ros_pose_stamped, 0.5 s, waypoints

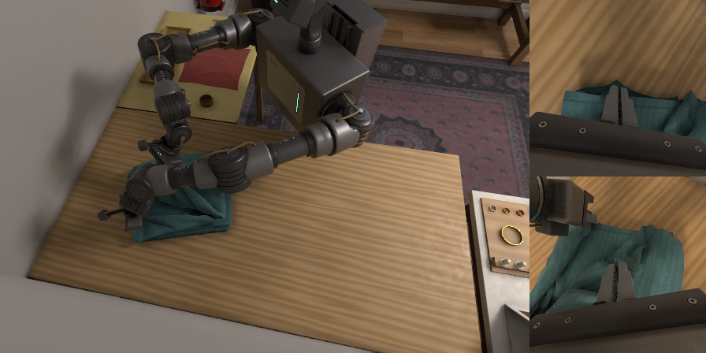R 640 -16 124, 65 6 -76, 13 -99 3, 5. L 785 51 63, 39 -26 -88, -38 -92 10, 2. Base. Camera 553 583 1016, -22 -40 -89, -85 53 -3
right_pose: {position: {x: 0.6399, y: -0.0160, z: 0.1245}, orientation: {x: -0.936, y: -0.068, z: -0.346, w: 0.007}}
right_gripper: {position: 0.0047}
left_pose: {position: {x: 0.7847, y: 0.0510, z: 0.0632}, orientation: {x: 0.954, y: -0.175, z: 0.223, w: 0.095}}
left_gripper: {position: 0.0022}
base: {forward: 0.0000, left: 0.0000, turn_left: 0.000}

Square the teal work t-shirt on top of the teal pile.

right_pose: {position: {x: 0.6395, y: -0.0158, z: 0.1247}, orientation: {x: -0.934, y: -0.068, z: -0.351, w: 0.006}}
right_gripper: {position: 0.0000}
left_pose: {position: {x: 0.7745, y: 0.0417, z: 0.0652}, orientation: {x: 0.954, y: -0.174, z: 0.223, w: 0.098}}
left_gripper: {position: 0.0142}
base: {forward: -0.0002, left: 0.0000, turn_left: 0.000}
